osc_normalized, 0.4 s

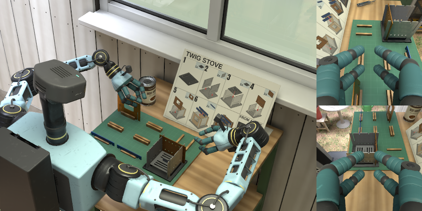R 424 -310 202, 0 82 -58, 100 0 0, 15, tips 19 -15 131, 19 16 131, -19 16 131, -19 -16 131. L 523 30 151, -1 -83 -56, -100 0 3, 15, tips 19 16 131, 19 -15 131, -19 -15 131, -19 15 131. Base. Camera -690 -845 1415, 64 41 -65, 56 -83 2

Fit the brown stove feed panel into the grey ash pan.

[0.000, 0.002, 0.001, 0.000, 0.000, 0.000, 0.74, 0.000, 0.000, 0.000, 0.000, 0.000, 0.000, 0.000, 0.000, 0.000, 0.000, 0.000, 0.000, 0.124, 0.301, -0.131, 0.007, 0.017, 0.003, 0.74, 0.000, 0.000, 0.000, 0.000, 0.000, 0.000, 0.000, 0.000, 0.000, 0.000, 0.000, 0.000, 0.000, 0.000, 0.000]
